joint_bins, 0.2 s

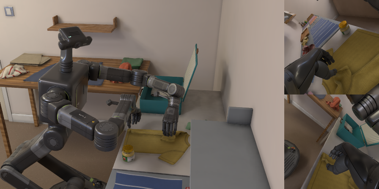R joints 89 31 -87 119 83 -55 0, 358 33 73, 0 0 -100, 3 100 0, 24, tips 15 27 124, 21 67 125, 4 66 125, -13 67 122, -28 69 109. L joints 86 13 -75 60 105 -75 -59, 564 -18 72, 0 0 -100, 18 98 0, 22, tips 15 -28 124, 21 -65 125, 4 -66 125, -12 -66 122, -27 -68 109. Torso joints 208. Base. Camera 636 -1375 951, -13 89 -44, 99 15 0

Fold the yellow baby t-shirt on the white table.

137 154 132 143 141 126 126 64 128 128 128 128 128 128 128 128 128 128 128 128 128 128 128 131 145 120 158 126 144 159 58 128 128 128 128 128 128 128 128 128 128 128 128 128 128 128 128 128 128 128
